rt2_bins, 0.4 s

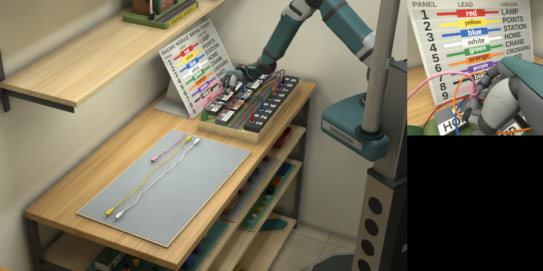R 627 254 938, 19 58 -79, 95 -31 0, 1, tips 18 34 106, 18 57 108, 6 44 64. Base. Camera -1200 1541 2102, 71 -47 -52, -55 -84 0

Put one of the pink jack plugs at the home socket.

0 128 128 122 129 128 128 255 128 127 128 128 128 128 128 128 129 128 128 128
